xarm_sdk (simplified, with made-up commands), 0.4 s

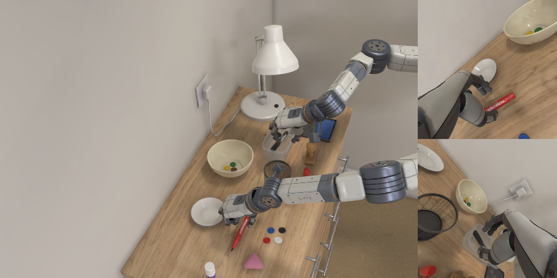R 519 103 1005, 12 -22 -97, 99 8 10, 33, tips 15 22 124, 24 71 126, 7 70 125, -10 40 66, -22 39 60. L 565 387 919, 0 -1 -100, -100 2 0, 41, tips 15 -19 124, 24 -74 125, 6 -75 125, -10 -40 66, -21 -40 59. Camera 251 1046 1942, 36 -63 -69, -90 -42 -10
right.set_servo_cartesian([519.4, 102.7, 1005.5, 174.0, 13.0, 93.4])
right.set_gripper_position(295)
right.move_thumb(14.7, 22.3, 124.3)
right.move_index(23.9, 71.0, 125.6)
right.move_middle(6.7, 70.4, 124.8)
right.move_ring(-9.9, 39.9, 66.0)
right.move_little(-21.5, 38.9, 59.8)
left.set_servo_cartesian([565.0, 387.0, 919.4, -179.9, -0.7, -91.2])
left.set_gripper_position(360)
left.move_thumb(15.2, -18.8, 124.5)
left.move_index(23.9, -74.1, 125.2)
left.move_middle(6.0, -74.8, 125.3)
left.move_ring(-10.2, -40.3, 65.7)
left.move_little(-21.1, -39.5, 59.2)

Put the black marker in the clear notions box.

right.set_servo_cartesian([485.3, 119.3, 1006.2, 174.6, 10.0, 110.8])
right.move_thumb(14.9, 21.9, 123.9)
right.move_index(23.8, 71.4, 125.1)
right.move_ring(-10.0, 39.8, 66.0)
right.move_little(-21.3, 38.9, 59.9)
left.set_servo_cartesian([565.0, 386.9, 919.3, -179.9, -0.7, -91.2])
left.set_gripper_position(357)
left.move_thumb(15.2, -19.6, 123.9)
left.move_ring(-10.3, -40.4, 65.9)
left.move_little(-20.8, -39.5, 59.2)
